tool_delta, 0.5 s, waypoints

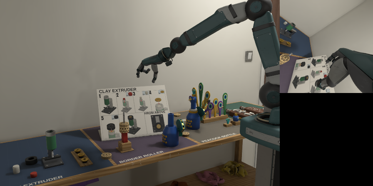R 27 176 1307, -19 91 35, -92 -30 27, 45, tips 15 6 124, 15 88 126, 6 44 74. Base. Camera 1328, 0 19 98, 100 2 0

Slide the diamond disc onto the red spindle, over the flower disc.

R500500500500500500501t500500500i500501500m500500500 B346490575
